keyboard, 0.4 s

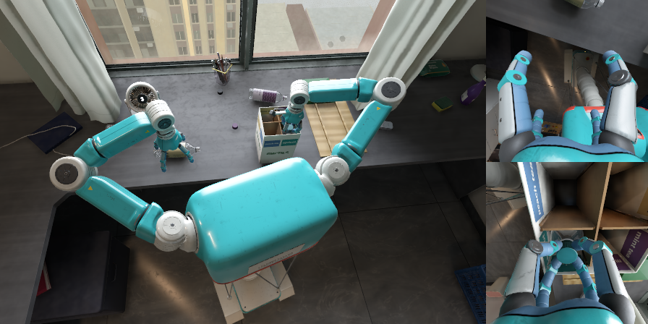R 239 939 718, 2 100 3, 63 -3 78, 24, tips 0 -19 123, 19 0 123, 0 18 122, -19 0 123. L -217 851 521, 1 100 0, 37 -1 93, 126, tips 0 71 123, 71 0 123, 0 -71 123, -71 0 123. Base. Camera 1930, 3 87 50, 100 -4 0

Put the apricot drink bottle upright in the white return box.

R> f7 x15 index -1 0 -1 ring 1 0 -1
